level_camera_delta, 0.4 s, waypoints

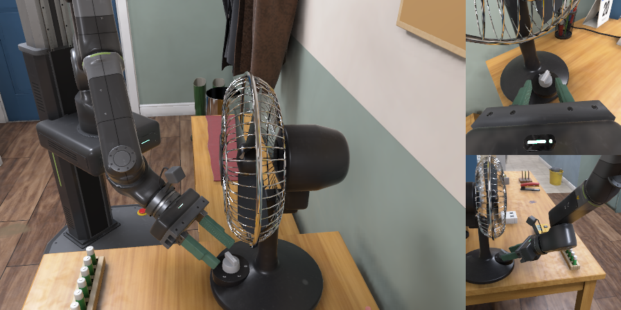R -22 523 553, 77 50 -39, -45 0 -89, 48. Camera 585, 0 50 87, 100 0 0

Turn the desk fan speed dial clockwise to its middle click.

R438448532500500500540
